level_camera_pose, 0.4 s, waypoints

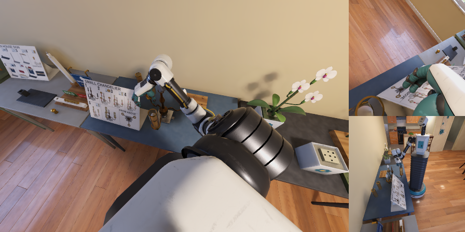R -149 491 397, 0 100 0, -98 0 -19, 60, tips 15 9 124, 24 84 125, 6 84 125, -10 40 66, -21 39 60. Base. Head -44 57. Camera 1547, 0 84 54, 100 0 0
R463623349500600500402500481060t500500500i500500500m500500500r500500500l500500500 B500500500 E500500

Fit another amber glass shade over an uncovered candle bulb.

R458622355500600500400500494060
